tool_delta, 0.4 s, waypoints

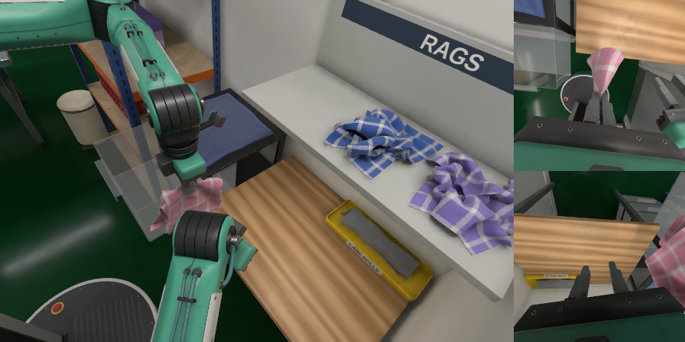R 8 549 251, 24 91 35, -82 0 57, 34. L -109 480 354, 0 100 0, 58 0 -81, 3. Base. Camera 1575, 7 76 65, 100 -9 0

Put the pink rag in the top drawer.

R491495504501500502500 L500500500501500499497 B489493506
